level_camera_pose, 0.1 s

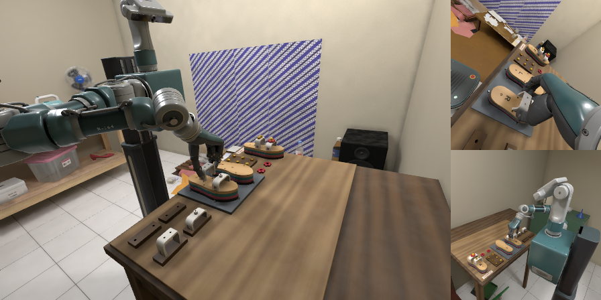R -79 287 553, 2 100 -1, 56 0 83, 43, tips 15 18 125, 24 77 125, 7 77 125, -10 42 56, -22 42 51. Base. Camera 390, -3 39 92, 100 9 0
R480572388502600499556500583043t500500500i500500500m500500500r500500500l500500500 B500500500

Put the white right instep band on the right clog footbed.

R480572389502600497556501583029t501512498i500495499m500494499r500499501
